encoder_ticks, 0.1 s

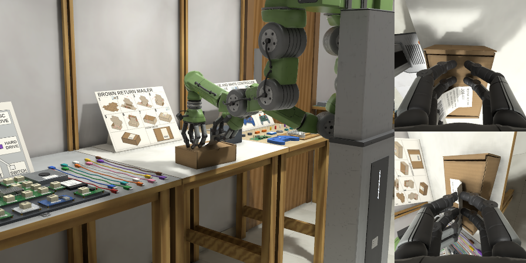R joints -43 -16 30 104 118 101 8, 490 9 118, 70 -3 -71, -71 4 -70, 0, tips 18 -8 147, 18 7 147, -18 8 147, -18 -7 147. L joints -13 4 59 42 131 132 -42, 554 88 84, 1 0 -100, 99 -12 1, 13, tips 19 14 146, 18 -14 146, -18 -14 146, -18 15 146. Torso joints 714. Base. Camera -771 1524 500, 66 -73 -18, -74 -67 0
1563,1869,2390,3228,3394,3201,2137,0,18,-8,147,18,7,147,-18,8,147,-18,-7,147,1899,2098,2719,2527,3544,3550,1569,13,19,14,146,18,-14,146,-18,-14,146,-18,15,146,714,0,0,2048

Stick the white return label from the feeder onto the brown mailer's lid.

1564,1871,2391,3226,3394,3202,2136,0,18,-5,145,18,1,144,-18,2,144,-18,-1,144,1902,2102,2709,2522,3550,3546,1571,17,19,18,148,18,-14,146,-18,-15,146,-18,17,147,714,0,0,2048
